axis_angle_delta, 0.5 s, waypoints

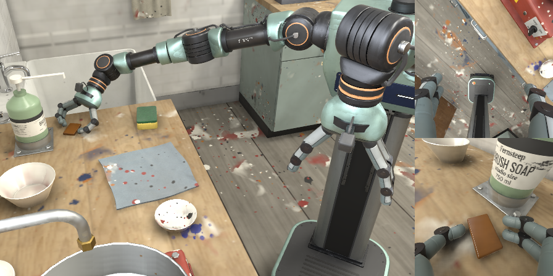R 417 -844 12, 82 -7 -57, 2 -99 16, 53, tips 0 -36 133, 12 35 134, -12 35 134. L 624 -13 294, -1 0 -100, 0 -100 0, 126, tips 0 75 145, 12 -74 147, -12 -74 147. Camera 1158 24 716, -73 -37 -57, -46 89 0

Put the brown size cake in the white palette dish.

right position: 0.3 0.0 -0.8; rotation: -0.62 0.41 0.67 1.5; gripper: 2.8; thumb: 0.0 1.2 -0.3; index: 0.0 -1.4 -0.3; middle: 0.0 -1.4 -0.3
left position: 0.1 0.0 0.0
